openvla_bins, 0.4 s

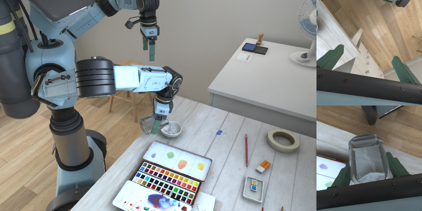R -18 73 951, -27 79 55, -4 -58 82, 71. L -42 -232 1061, -1 81 58, -27 -56 78, 110. Camera 664, 1 -81 -58

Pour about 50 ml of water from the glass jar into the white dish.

128 129 129 128 123 135 135 128 128 128 128 128 128 255
